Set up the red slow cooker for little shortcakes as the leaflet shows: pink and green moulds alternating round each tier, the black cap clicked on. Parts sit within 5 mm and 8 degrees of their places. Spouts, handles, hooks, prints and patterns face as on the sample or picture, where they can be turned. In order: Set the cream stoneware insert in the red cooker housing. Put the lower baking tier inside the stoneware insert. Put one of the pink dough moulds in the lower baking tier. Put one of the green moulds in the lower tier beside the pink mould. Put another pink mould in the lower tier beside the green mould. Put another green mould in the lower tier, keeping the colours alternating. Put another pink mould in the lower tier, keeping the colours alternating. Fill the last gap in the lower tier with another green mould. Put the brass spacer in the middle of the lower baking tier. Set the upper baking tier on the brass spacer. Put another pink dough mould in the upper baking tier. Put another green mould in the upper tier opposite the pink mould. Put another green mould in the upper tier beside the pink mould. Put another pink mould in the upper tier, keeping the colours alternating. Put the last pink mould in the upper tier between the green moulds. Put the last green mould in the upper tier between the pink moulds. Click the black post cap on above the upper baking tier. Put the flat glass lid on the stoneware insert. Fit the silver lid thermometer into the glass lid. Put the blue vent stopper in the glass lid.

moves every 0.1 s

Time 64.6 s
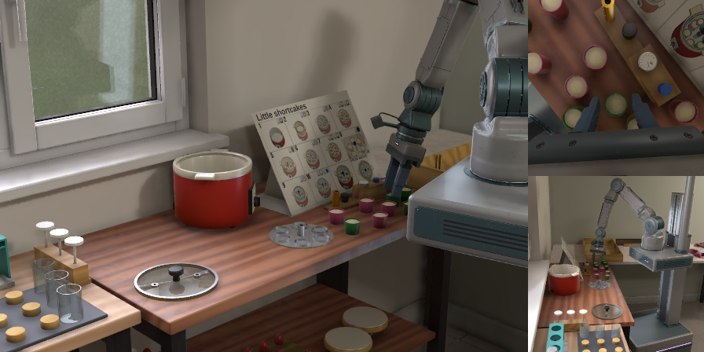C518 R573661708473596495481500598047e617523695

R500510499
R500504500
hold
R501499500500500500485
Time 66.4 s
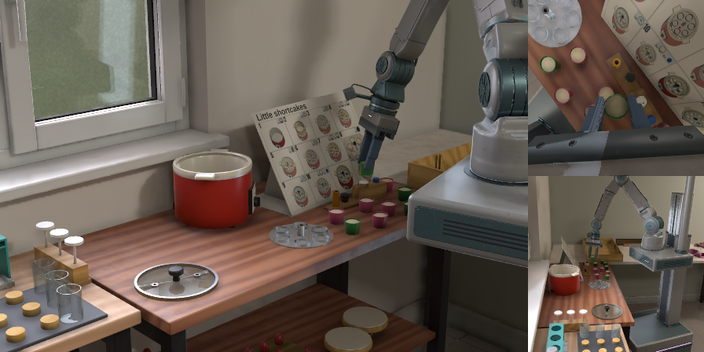C518 R556642704473596494478499597034e605509682

R445479488500497500500
R445481488500497500500
R444483487500497500500
R443484487500497500500
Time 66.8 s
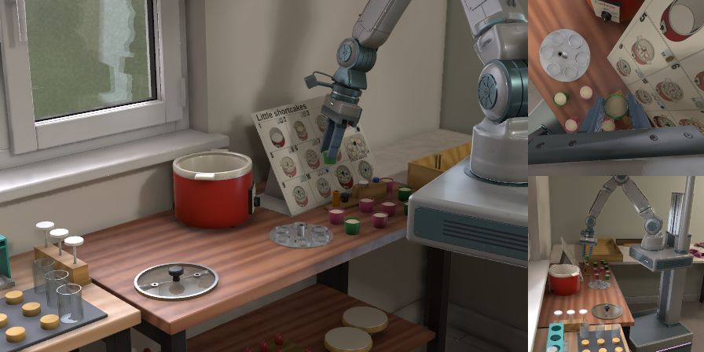C518 R531633699474596493473499596034e591507676

R443485487500497500500
R443487487500497500500
R443489487500497500500
R442490488500497500500
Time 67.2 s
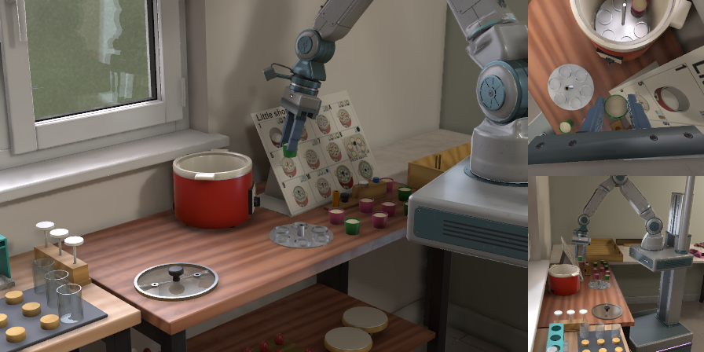C518 R511628695474596492469499595034e578509672

R442491488500497501500
R442493487500497501500
R442495487500497500500
R441497487500497500500
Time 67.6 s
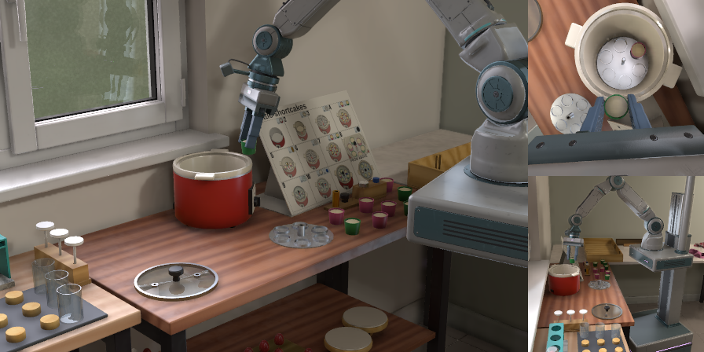C518 R487625691474596491466499594034e564515669

R441500487500497500500
R445502487500497501500
R451503489
R465503492500498501500
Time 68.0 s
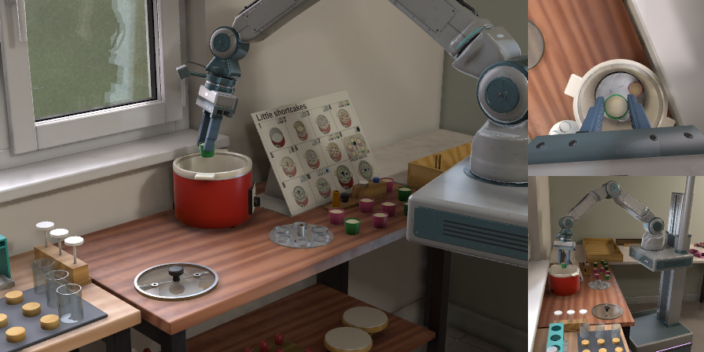C518 R462625685475596490461500592034e550526667

R478502495
R490500498
hold
hold
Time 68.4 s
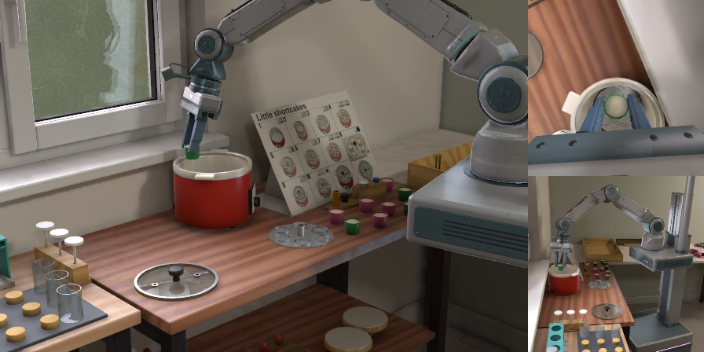C518 R456625684475596489460500592034e546531666

hold
R501505500
R501513499
R501526499
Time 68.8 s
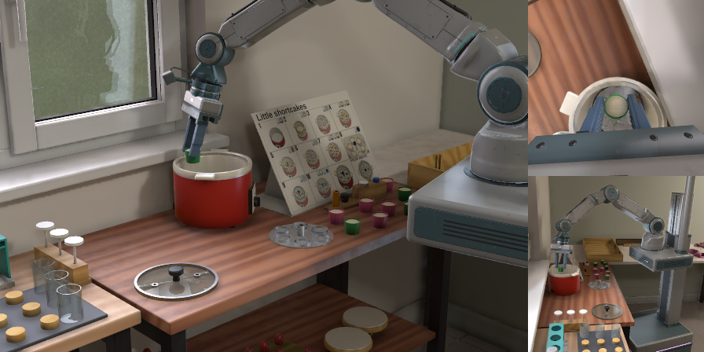C518 R457627684474596489460500592034e546531666

R500536499
R500544499
R500545500
R501539500
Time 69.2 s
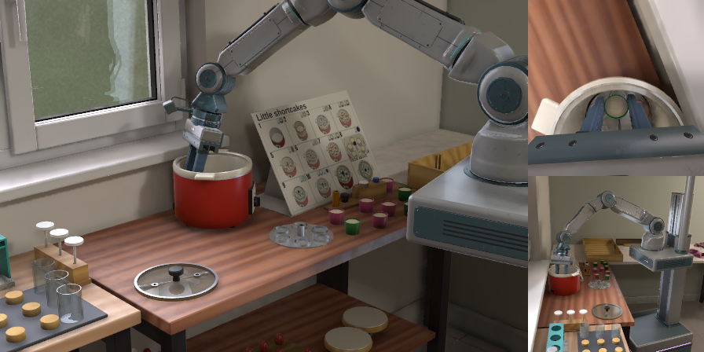C518 R456645684474596489460500592034e542540669

R501529500
R500519500
R500512500500500499508
R500506500
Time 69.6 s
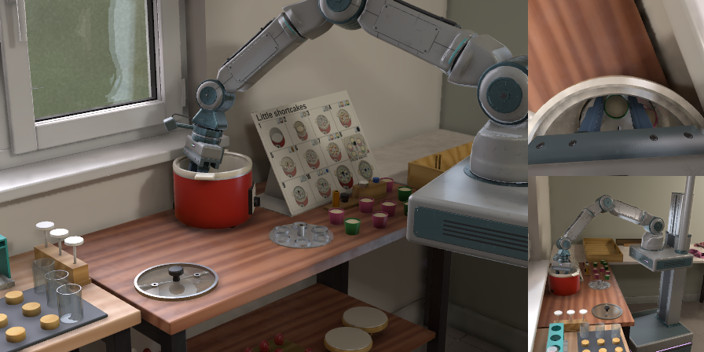C518 R456653684475596489460500592042e540546670

hold
hold
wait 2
R500493501
R500484501
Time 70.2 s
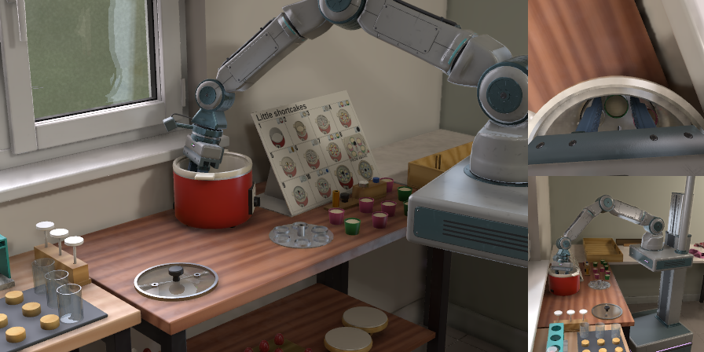C518 R456652684475596489460500592042e540546670

R500469500
R501460500
R506457500
R516462501500498500505
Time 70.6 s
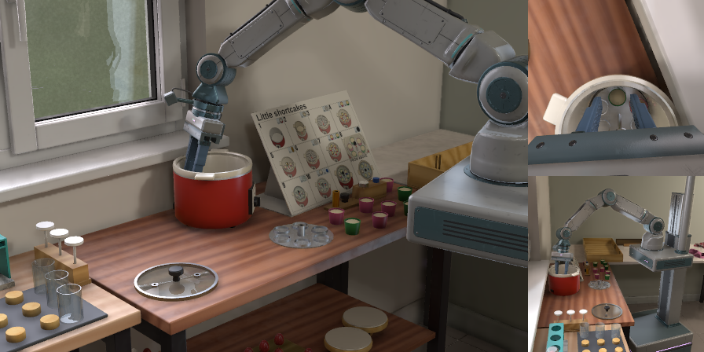C518 R458637684475596489460500592042e543537668

R531469501500496500500
R546475501500494500500
R556484500500493500500
R560493499500493500500
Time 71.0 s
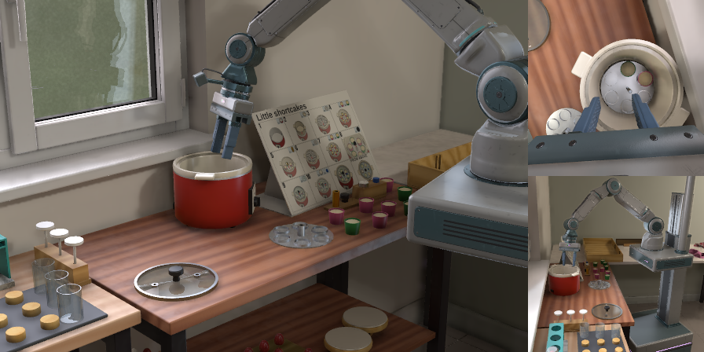C518 R473628684475596488454499589047e556522669

R561503498500493500500
R560509497500493500500
R559516498500493500500
R557521498500493499500
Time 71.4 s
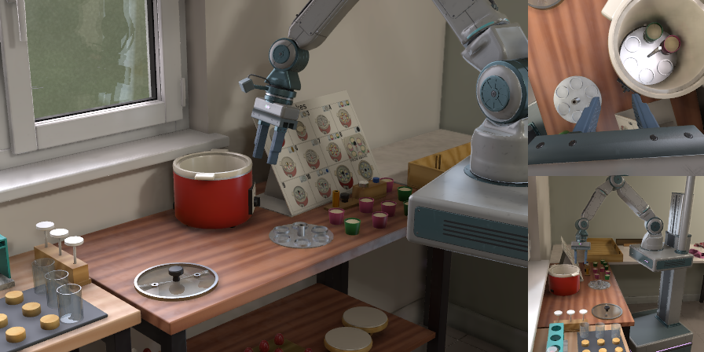C518 R500632682477596486445499583047e571513672

R555526498499493499500
R553529497500493500500
R551533498500493500500
R549535498500493500500
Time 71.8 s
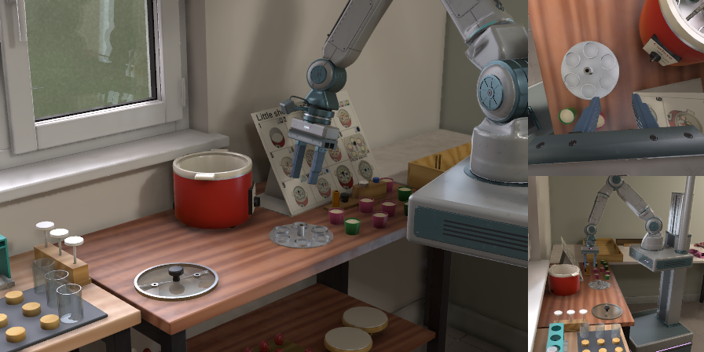C518 R519643681478596484438499578047e579514679

R546534498500493499500
R542531498500494500500
R531522499500496500500
R520514499500497500500
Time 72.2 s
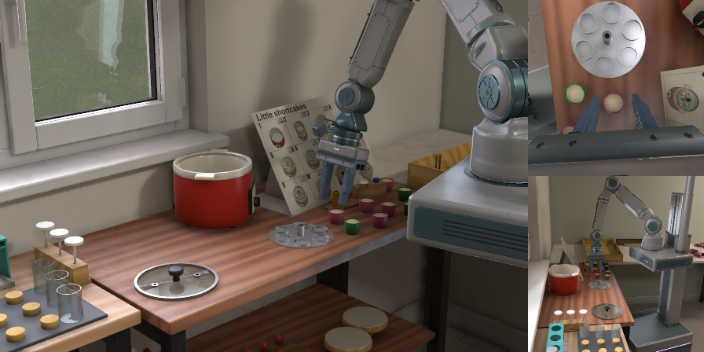C518 R536656680479596482431499573047e585520687

R509506500
hold
hold
hold
R498506499
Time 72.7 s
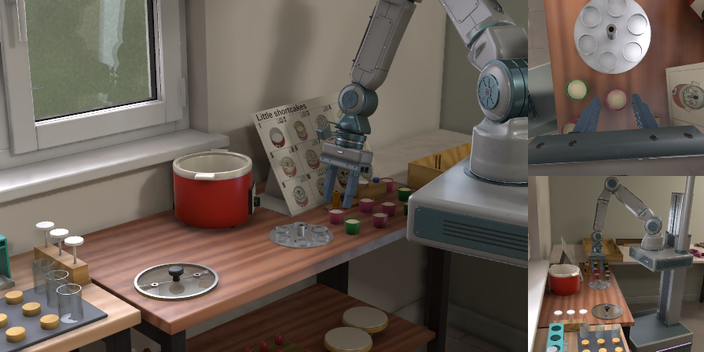C518 R538657680480596482431499572047e585520688

R497513498
R497516498
R498514499
R500509500
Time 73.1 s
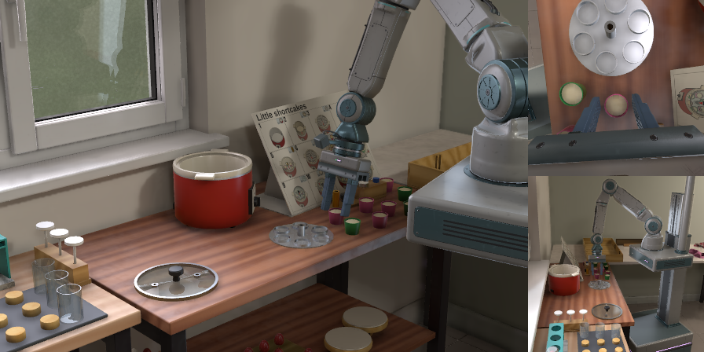C518 R536662679480596482431499572047e581524690

hold
hold
R500499500500500500485
hold
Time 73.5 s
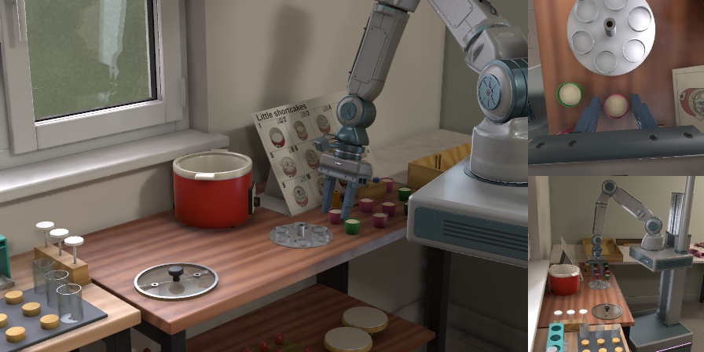C518 R537663679480596482431499572034e581525690

hold
hold
R500500500500500500497
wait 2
R500493500500500500496
R499484500500500500508
R494469499500498500500
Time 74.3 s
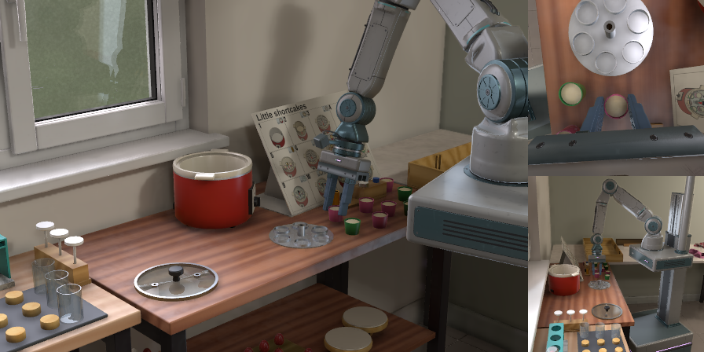C518 R536660680480596482431499572034e582523689

R487460499500494500500
R474456498500490500500
R463458497500487500500
R454462495500485500500
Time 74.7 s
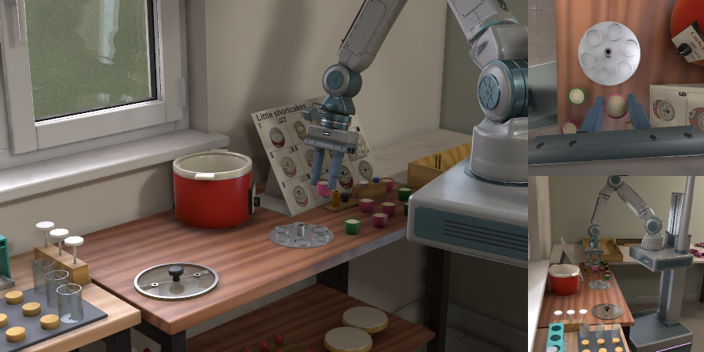C518 R527644679482596480423499563034e585514682

R450465495500485500500
R448469495500485500500
R446472495500485500500
R445476495500485500500
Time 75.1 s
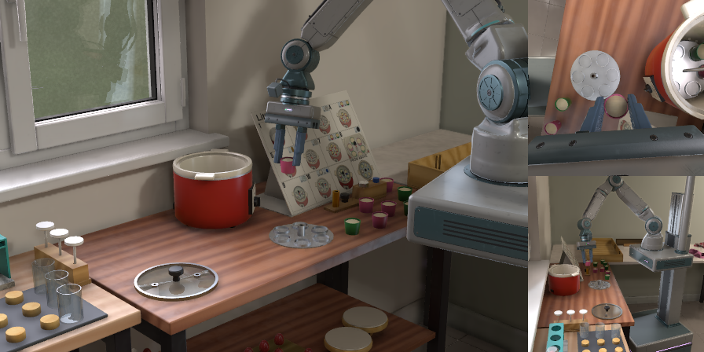C518 R507631677488597477411499546034e578515679

R443480496500485500500
R442487497500485500500
R441494497500485500500
R443499498500486501500
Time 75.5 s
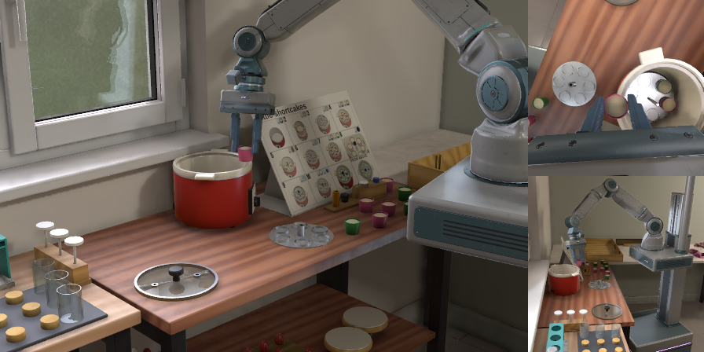C518 R484625676493597475403500526034e563525679

R448502499500488501500
R461502500500491501500
R475502500500494500500
R489500501
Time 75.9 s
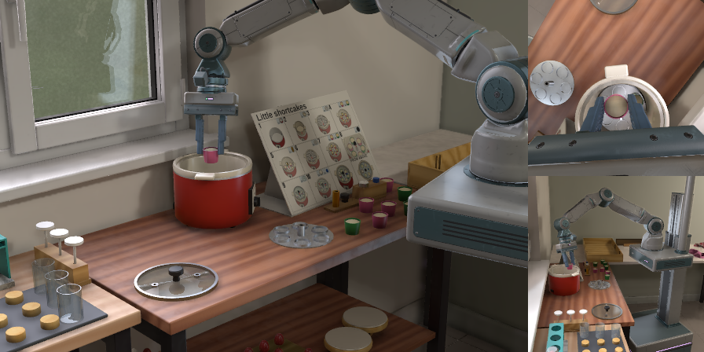C518 R468625676497596474401500512034e550538677

hold
hold
hold
hold
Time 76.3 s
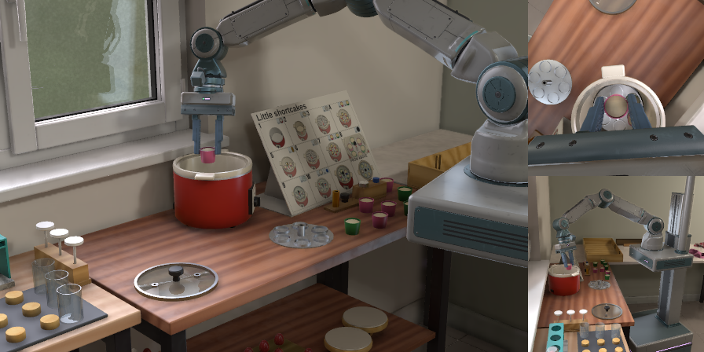C518 R467625676497596474401500512034e549539677

R501505499
R502512498
R502525498
R501536499
